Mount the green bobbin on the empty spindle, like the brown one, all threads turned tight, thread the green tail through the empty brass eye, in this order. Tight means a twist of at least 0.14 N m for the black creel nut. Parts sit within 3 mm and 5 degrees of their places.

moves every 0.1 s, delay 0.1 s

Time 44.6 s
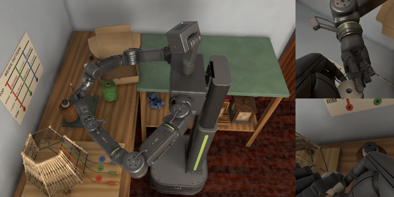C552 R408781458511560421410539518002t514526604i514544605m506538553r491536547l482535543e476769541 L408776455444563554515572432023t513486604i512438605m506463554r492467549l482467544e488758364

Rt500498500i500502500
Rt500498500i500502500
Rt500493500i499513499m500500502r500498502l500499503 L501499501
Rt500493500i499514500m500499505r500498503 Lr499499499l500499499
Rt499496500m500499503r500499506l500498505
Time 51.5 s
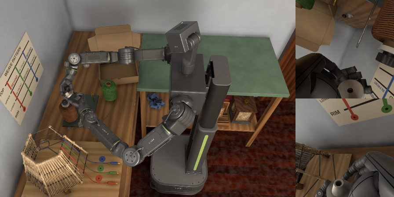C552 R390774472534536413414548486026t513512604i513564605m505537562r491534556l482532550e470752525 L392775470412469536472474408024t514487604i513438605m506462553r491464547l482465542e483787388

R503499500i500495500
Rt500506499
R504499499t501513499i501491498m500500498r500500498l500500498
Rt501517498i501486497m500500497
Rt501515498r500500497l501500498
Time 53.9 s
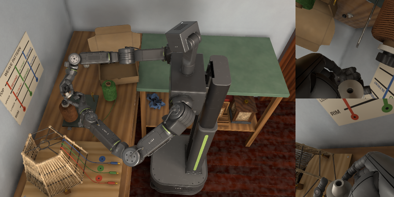C552 R390774471534536413414548486024t513513604i513562605m505538552r492535547l482535543e470753525 L392775470412469536472474408037t513495605i513427606m506464561r492466554l482467547e483787388

R503499501 L502499500l501500501
R502499500 L503500500m500500501l501500501
L507502498l500500501
R503499500 L511504496
R504498503 L517507493
R506497506 L522510491
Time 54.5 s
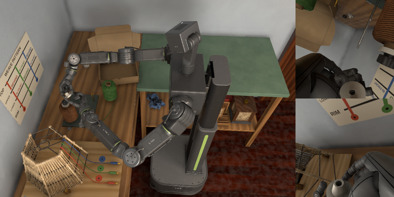C552 R389774471534536413414548486024t513513604i513562605m505538552r492535547l482535543e470752524 L394776469412469536472474408038t512495605i512426606m505464563r492466555l482468549e485788386

R508495513501501501500 L524511491
R509494520501501503500 L523511491
R508493529503502506500 L519509493
R505495537505502509500 L514506495
R500498545509503513500 L509503497
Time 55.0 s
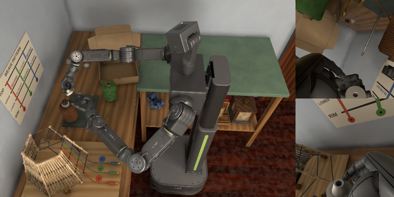C552 R391772477532539414412546488024t513513604i513562605m505538552r492535547l482535543e471757534 L402780466412469536472474408038t512495605i512426606m505464563r492466555l482467550e491791381

R496501550511504516500
R494506553513505518500
R494509554514506518500 L501499501
R494514554516506518500
R495519552516506518500
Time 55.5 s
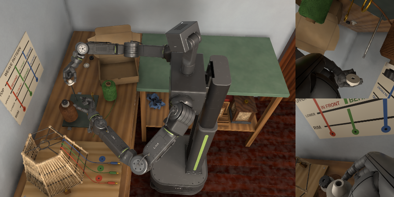C552 R388775499514559421403524501024t513513604i513562605m505538552r492535547l482535543e477762553 L404781465412469536472474408038t512495605i512426606m505464563r492466555l482467550e493792380

R496522547515505516500
R497523540513504514500
R499520530511503511500e512508517
R500516521508503508500
R501510511
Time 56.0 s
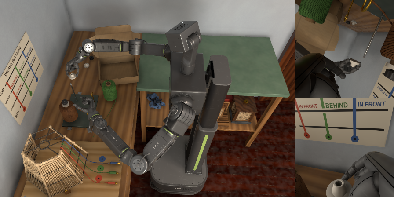C552 R385783516497574433400504509024t513513604i513562605m505538552r492535547l482535543e482767561 L404781465412469536472474408038t512495605i512426606m505464563r492466555l482467550e493792380

R501504505
hold
hold
hold
hold
R500499495
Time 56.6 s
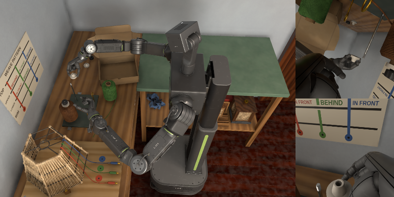C552 R385786520493576436401500511024t513513604i513562605m505538552r492535547l482535543e484767563 L404781465412469536472474408038t512495605i512426606m505464563r492466555l482467550e493792380

R499499490
R496500482499500500500
R494500476498500500500
R493501473
R494501475498500501500
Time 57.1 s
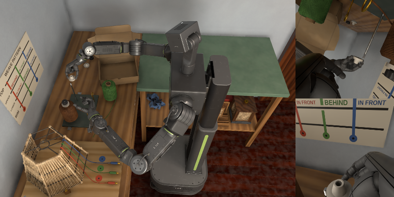C552 R383787514493575435401500511024t513513604i513562605m505538552r492535547l482535543e482767560 L404781465412469536472474408038t512495605i512426606m505464563r492466555l482467550e493792380

R497502482
R499503489
R501507495
R501513498
R501522500
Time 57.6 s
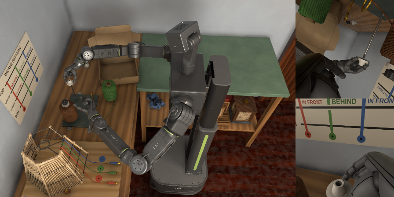C552 R382789508492574434401499511024t513513604i513562605m505538552r492535547l482535543e480769555 L404781465412469536472474408038t512495605i512426606m505464563r492466555l482467550e493792380

R501530500
R501541500t502516498r500501499
R501550500
R501558500
R502560500
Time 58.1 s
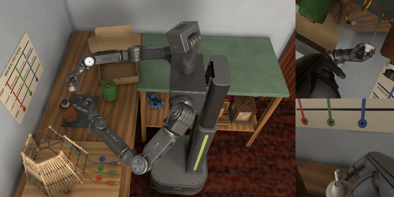C552 R382806508492574433401499511025t513512605i513561605m505538552r492536547l482535543e482776552 L404781465412469536472474408038t512495605i512426606m505464563r492466555l482467550e493792380

R502559500
R502555500
R502547500
R502536499
R502523499
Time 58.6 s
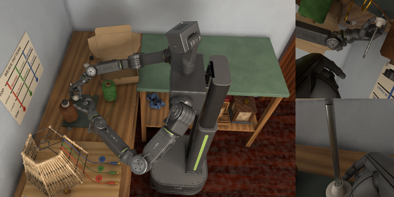C552 R382829508492574433401499511024t513512605i513561605m505538552r492536547l482535543e481782542 L404781465412469536472474408038t512495605i512426606m505464563r492466555l482467550e493792380

R502512499
R502505500
hold
Rt502518497i501486497
hold
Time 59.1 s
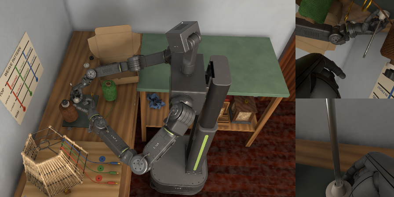C552 R382832508492574434401499511025t514512605i513561605m505538552r492536547l482535543e481782539 L404781465412469536472474408038t512495605i512426606m505464563r492466555l482467550e493792380

hold
R502499500500500500500t500509499i501493499
Rt499500500i501500500
Rt500499500i500501500
Rt500498500i500501500
Rt500498500i500502500
Rt500498500i500503500
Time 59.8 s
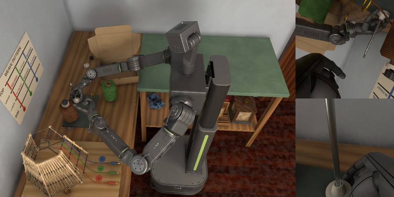C552 R382832508493574434401500511028t514509605i513563605m505538552r492536547l482535543e481782539 L404781465412469536472474408038t512495605i512426606m505464563r492466555l482467550e493792380

Rt499493500i500510500m500499504r500500502l500499502
Ri499511500m500498506r500499503
Rt498494499i499510499m500499507r500498506l501498505
Ri500502500m500500505r500499503l500500503
Rt498500500m500500504r500499505l501499504
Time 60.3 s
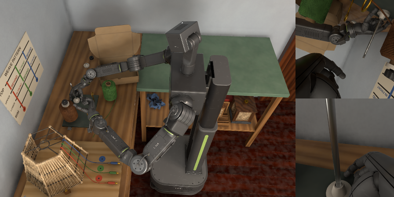C552 R382832508493574434401500511040t514503604i512575605m505536559r492534551l482533547e481782539 L404781465412469536472474408038t512495605i512426606m505464563r492466555l482467550e493792380

Rt499506501i500493501
R502498500t500513500i501488500m500500499r500500501l501500500
R502498501t500517499i501484499m500500497r500500497l500500498
R502496503t500514499i501490499
R502493507t498494500i499510500m500500502r500500502l500500502
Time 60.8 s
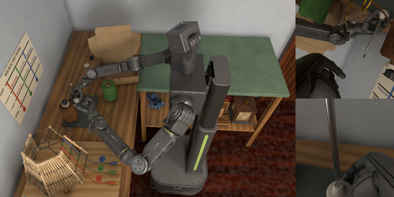C552 R382832508493574434401500511025t514512605i514562605m505536559r492534552l482533547e481782539 L404781465412469536472474408038t512495605i512426606m505464563r492466555l482467550e493792380

R503488513t499492500i499513500r500500502l500500501
R504484518t499492500i499512500l500500502
R505481521t500497500i500503500r500500501
R505481522t500501500i500499500e504494521
R505483519
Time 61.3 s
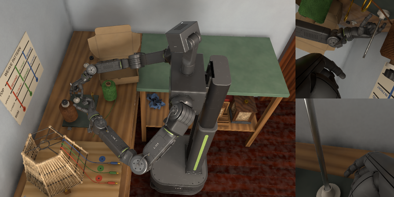C552 R382826515492574434401499511037t512505605i513574605m505536562r492534555l482533550e483782547 L404781465412469536472474408038t512495605i512426606m505464563r492466555l482467550e493792380

R504487515
R503491509
hold
R502497502
hold
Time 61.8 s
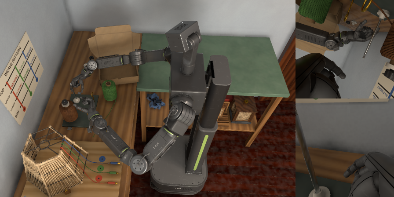C552 R383823519492574434401499511036t512506605i513573605m505536562r492534555l482533550e483780551 L404781465412469536472474408038t512495605i512426606m505464563r492466555l482467550e493792380

hold
hold
hold
hold
R502499499
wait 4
Rt500495500i500506499m500501505r500500501
Rt500484498i501516496m499509519r499500511l501499506
Rt499473493i503525492m498538534r497520535l499505524
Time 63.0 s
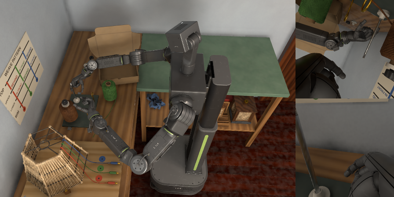C552 R383823519492574434401500511046t512500605i513580604m505538570r492533558l482532551e484780551 L404781465412469536472474408038t512495605i512426606m505464563r492466555l482467550e493792380

Rt499471487i505530486m498566525r495555539l495533537
Rt500480488m499564507r498570520l491567518
Rt501489491i502511492l493565495
Rr502523493l495538482
Rr501511494l501511490
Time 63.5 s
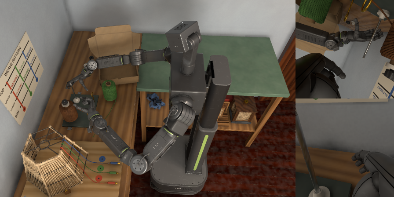C552 R383823519492574434401499511080t512471591i517609590m503609592r489602593l474598578e484780551 L404781465412469536472474408038t512495605i512426606m505464563r492466555l482467550e493792380

R503499500t500502502i500497503m501496503r500501501l503499501
R507498503t500504503i500495504m501494504
R513498507499500500500t500504504m500494504r500497503
R523495514497500501500t500502501i500499500m500499500
R533493521496501501500t500503502i500499501m500499500
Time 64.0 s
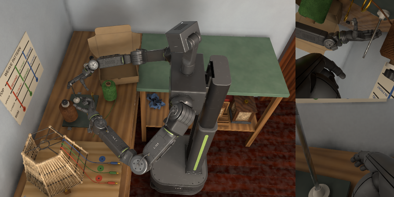C552 R385823520492574433401500511080t513473594i517605593m503605595r489605593l476600576e485781553 L404781465412469536472474408038t512495605i512426606m505464563r492466555l482467550e493792380

R544488528495502501500t500502501i500498502m500499501
R552484530494502500500t500501500i500499501m500499501
R556480530493502500500i500499501m500499501
R558478527492503500500t500502501i500499501
R560476522492503500500t500507504i500496502m500498500e556488546
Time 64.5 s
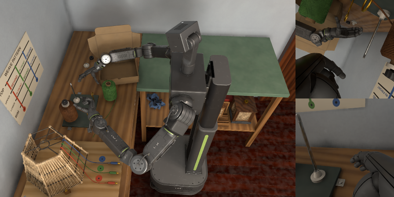C552 R403817532489569428401499514080t513475594i517604595m503604596r489604593l476600576e503785573 L404781465412469536471474408038t512495605i512426606m505464563r492466555l482467550e493792380

R561475516492503500500t500511506i500494503m500497501e556481543
R562474509492503500500t500497499i501500500m500501500e555475539
R562476503492502501500t500498499i500500501m500500501e553470534
R558478498493502501500t500493497i500503499m500502500
R552482494494501501500i500502499
